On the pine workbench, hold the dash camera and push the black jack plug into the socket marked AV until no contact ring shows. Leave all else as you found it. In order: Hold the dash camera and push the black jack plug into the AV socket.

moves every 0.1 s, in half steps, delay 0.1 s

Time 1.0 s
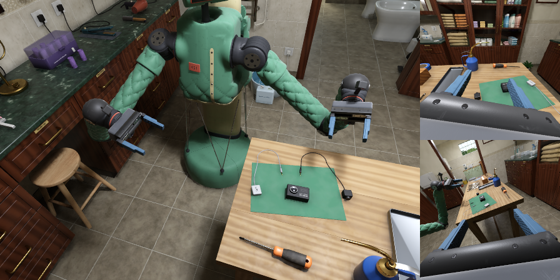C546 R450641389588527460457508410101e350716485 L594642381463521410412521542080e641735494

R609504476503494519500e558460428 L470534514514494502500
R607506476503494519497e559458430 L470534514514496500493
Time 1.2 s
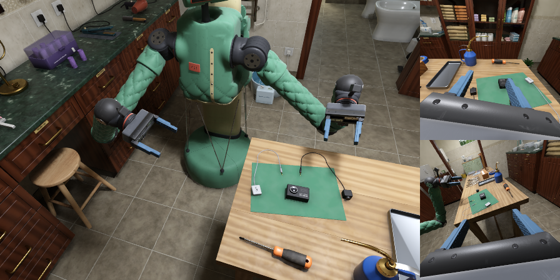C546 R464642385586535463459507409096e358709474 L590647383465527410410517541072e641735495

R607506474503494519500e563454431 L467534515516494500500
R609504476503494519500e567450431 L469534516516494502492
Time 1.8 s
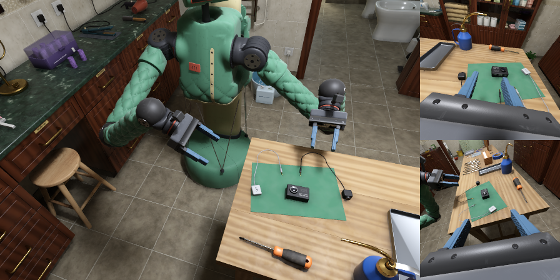C546 R499645376579554471465503407088e379693454 L581659386470541414407510537051e643734496

R607508476503494519500 L474528512516496502500
R607514476503494519500 L474526512514494502495
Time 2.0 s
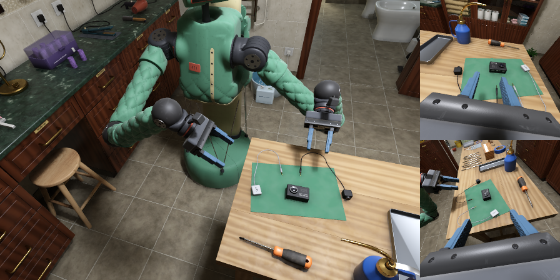C546 R511646374576560474467502406085e387686448 L578662387471546416407507536045e643733496

R603522477504496517500e593462462 L476526512514494500500
R603530477504496517497e596466466 L478522513514494500496
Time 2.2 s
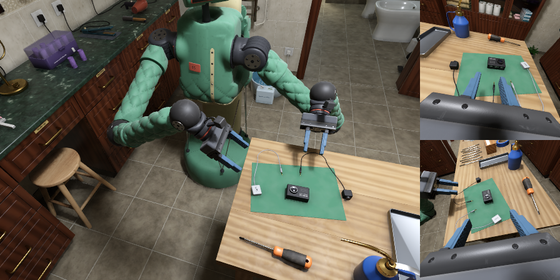C546 R519648371573564476468501405085e391684446 L576665388473549417406505534040e643733496

R596544478504496515500e591476474 L480522511514496502500
R582554480502496512500e577490484 L482518509512496502496
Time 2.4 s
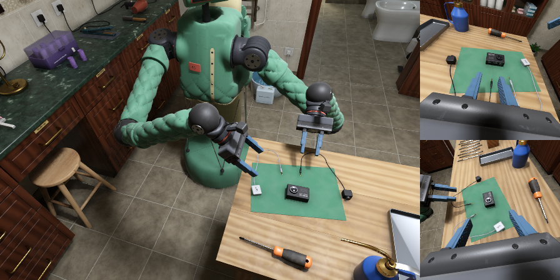C546 R530652369570569479470501405082e401680442 L574667389474553419405503532036e644731495

R567560484500496510500e566502490 L482514509508496499500
R554558488501496508500e557510495 L483512507506498499500
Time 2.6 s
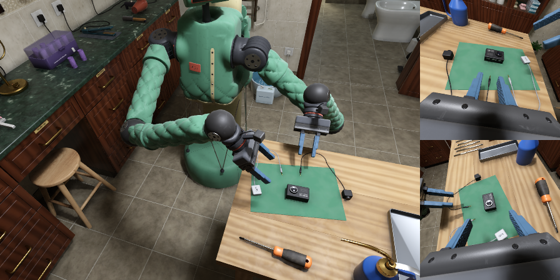C546 R539658367567572481472501404082e409678441 L572670390475556421405501531032e645731494

R542550492501498506500 L485512508506498501500
R533540493499500504497 L489510506
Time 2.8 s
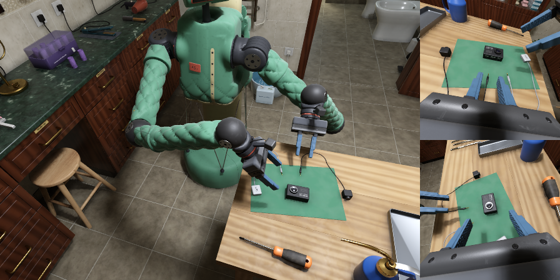C546 R545666365565574482473500404082e416679440 L570672390476558422405501530032e645730493

R521524497500500502497 L491506507502500500500
R508510501 L495500505502500500497
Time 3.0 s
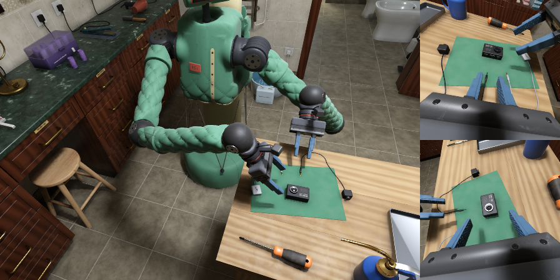C546 R548669364564575482473500404079e419680440 L570673391476559423404500530032e645730494

R500498502 L497496504500500500500
hold
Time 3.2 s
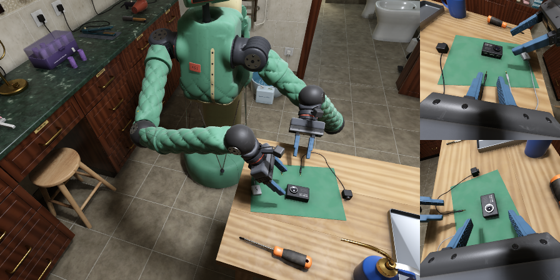C546 R548670364564575482473500404079e419680440 L569673391476559423404500529032e645730493

hold
hold
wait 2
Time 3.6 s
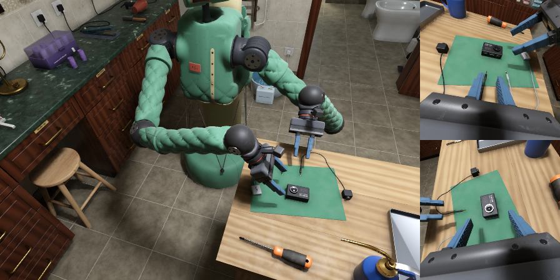C546 R548669364564575482473500404079e419680440 L569673391476559423404500530029e645730494

R497494504 L497494504
R497492506 L497492504
hold
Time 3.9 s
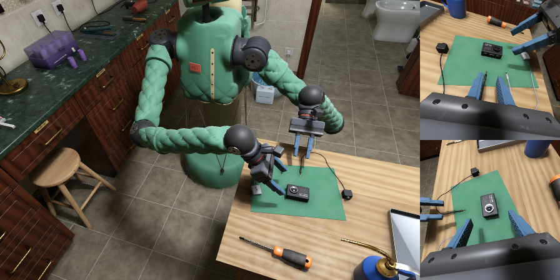C546 R548669364564575482473500404079e419680440 L569673391476559423404500530029e645730493

hold
hold
R516512498 L501508492507502497497
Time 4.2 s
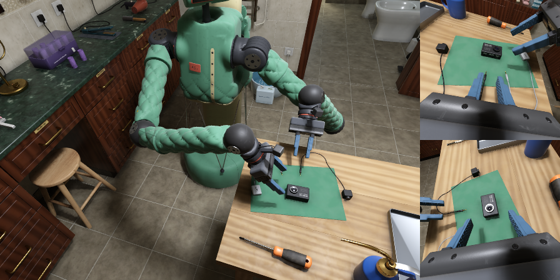C546 R548669364564575482473500404079e418680440 L569672391476559423404500530029e645730493

R531526495500500500495 L502520484513504496500
R540536492 L503528480515504496500
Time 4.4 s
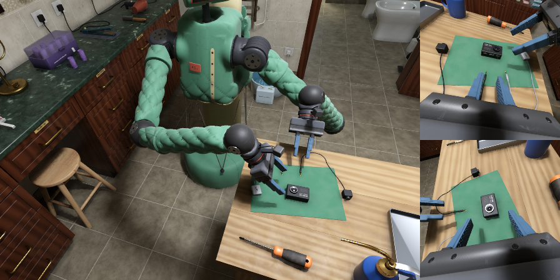C546 R549670364564575482473500404079e419680440 L569673390476560424405500530026e645729493

R538536492500502500490 L502526484511502496495
R529534496 L500522490507502497500
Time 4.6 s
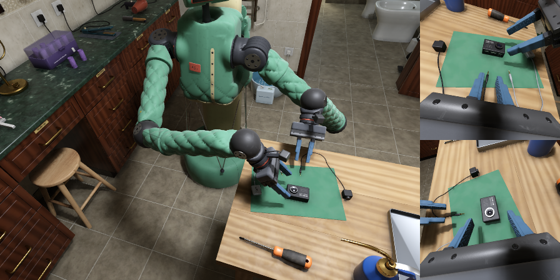C546 R555675363564575482473500404069e425682440 L570678387476566429405500532021e647726492

R521532497498500500497 L497520493
R514524498 L496516497500500500500
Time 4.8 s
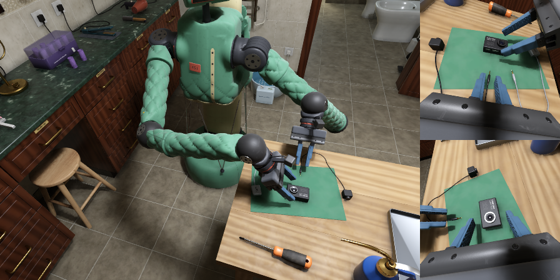C546 R558679362564575482472500404066e426683440 L570680386476567430405500532021e647727492

R510518500 L498510500
L498504502
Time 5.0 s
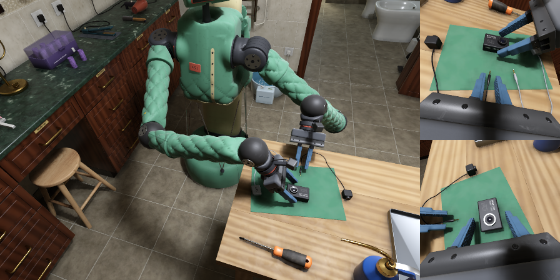C546 R559682362564575482473500404066e427684440 L570682386476567430405500532021e647728493

R502500502 L498500502
hold
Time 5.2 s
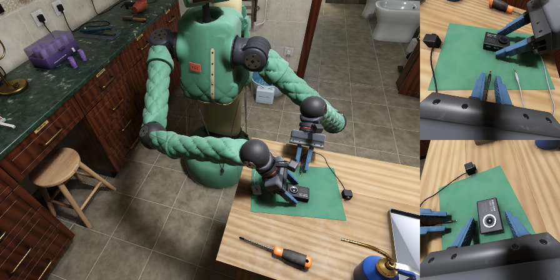C546 R560683362564575482473500404066e427684440 L570683386476567430405500532021e646728493

hold
hold
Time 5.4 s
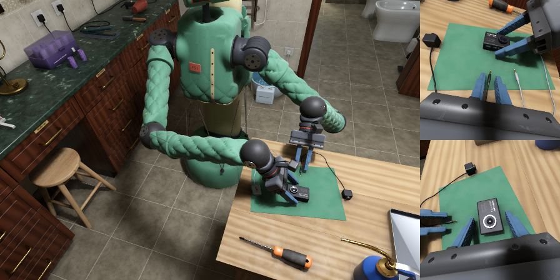C546 R560683362564575482473500404066e428684440 L570683385476567430405500532021e646728493

L500498500500498500500
hold
L498500500
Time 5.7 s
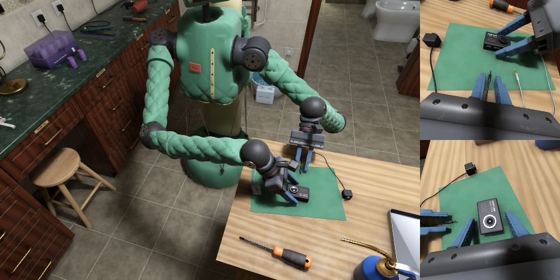C546 R560683362564575482473500404066e428684440 L570683385477567430405500531021e646728493

L498502502
L500496502
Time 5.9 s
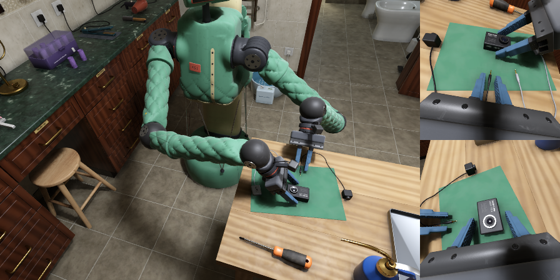C546 R560683362564575482473500404066e428684440 L570683385477567430405500531021e646728493

L500496502
hold
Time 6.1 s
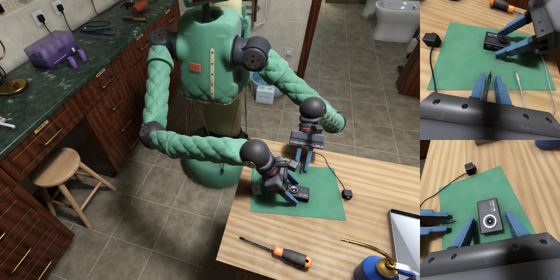C546 R560683362564575482473500404066e428684440 L570683385477567430405500531021e646728493

hold
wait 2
R500496502500500500460 L500496502500500500479
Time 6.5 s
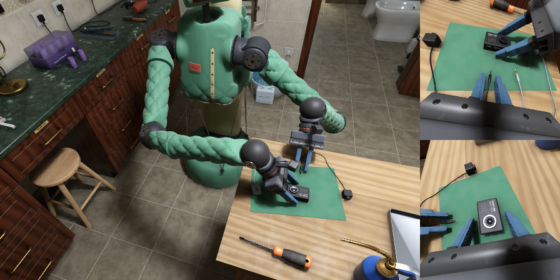C546 R560683362564575482473500404066e428684440 L570683385477567430405500531021e646728493

R500496502500500500460
R499496504500500500460
R497496504500500500460
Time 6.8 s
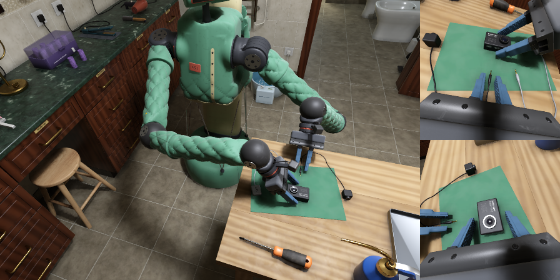C546 R560683361564575482473500404051e428684440 L570683385477567430405500531021e646728493

R497496504500500500460
R498496502500500500490
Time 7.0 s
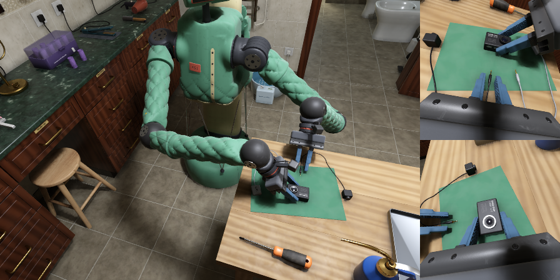C546 R560683362564575482473500404045e428684440 L570683385477567430405500531021e646728493

R500496502498500500490
R500496502498500500490
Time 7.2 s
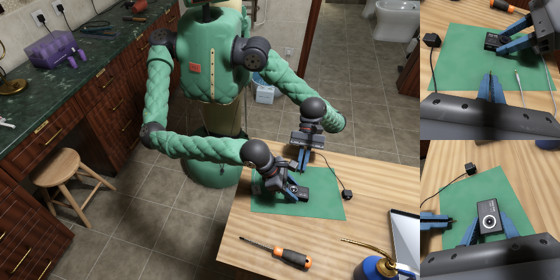C546 R560683362564575482473500404044e428684440 L570683385477567430405500531005e646728493

R499496504500500500500
hold
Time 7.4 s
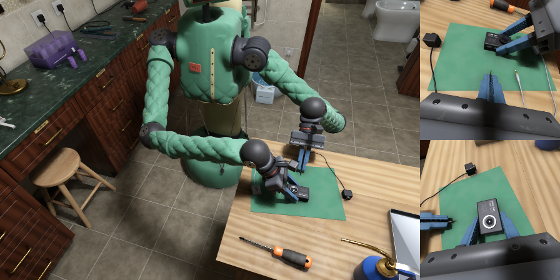C546 R560683362564575482473500404044e427684440 L570683385477567430405500531004e646728493

hold
R498496502
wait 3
L497486491498498500500
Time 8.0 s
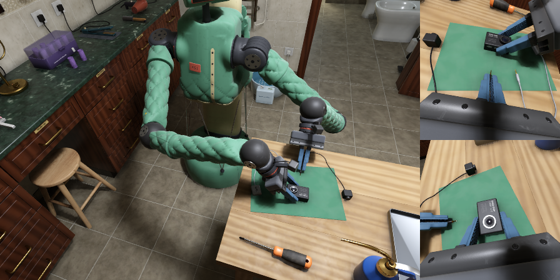C546 R560683362564575482473500404044e427684440 L570683385477567430405500531004e646728493

L497476477498496500500
L497480465500494500500
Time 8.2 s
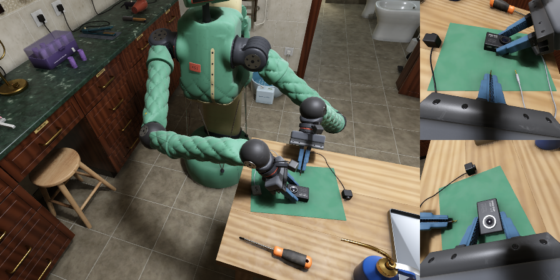C546 R560683362564575482473500404044e427684440 L570682384477567429405500530004e647726490

L498492459500494500500
L498498463500494500500
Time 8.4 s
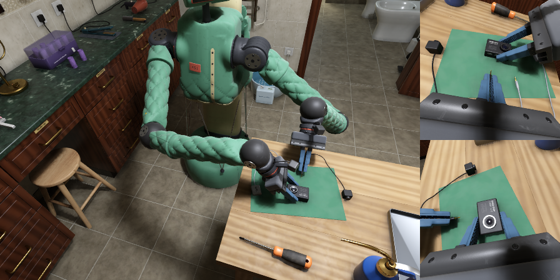C546 R560683361564575482473500404044e428684440 L569681379479567429404500528004e647724487

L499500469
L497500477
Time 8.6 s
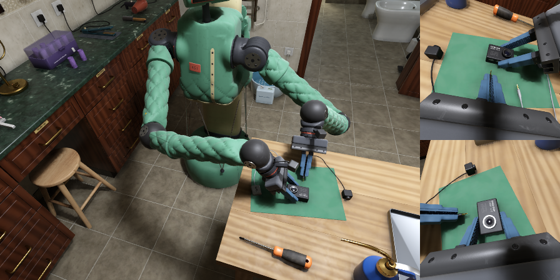C546 R560683361564575482473500404044e427684440 L569681375481567429404500526004e647722484

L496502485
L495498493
